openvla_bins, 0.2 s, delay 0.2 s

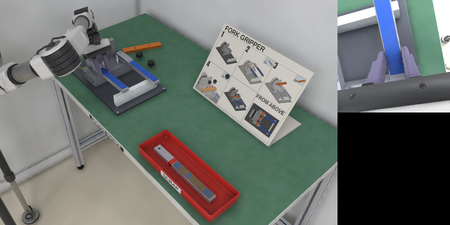R -259 -165 1429, 29 90 34, -77 43 -47, 28. Base. Camera 949, 0 -73 -68

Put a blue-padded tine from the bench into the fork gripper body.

127 132 131 128 128 128 0 128 128 128
